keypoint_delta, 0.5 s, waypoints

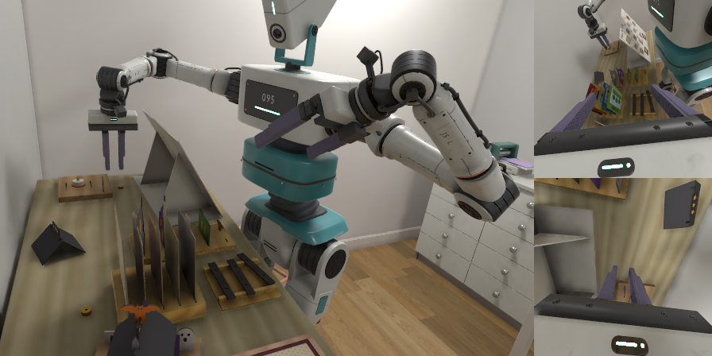R -421 412 1068, -5 99 9, -90 -1 -44, 26. L 62 194 689, -59 61 52, 77 26 58, 128. Base. Camera 1398, 4 36 93, 99 -10 0

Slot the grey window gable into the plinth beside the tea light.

R606450352499499508498500509 L500500500 B500500500
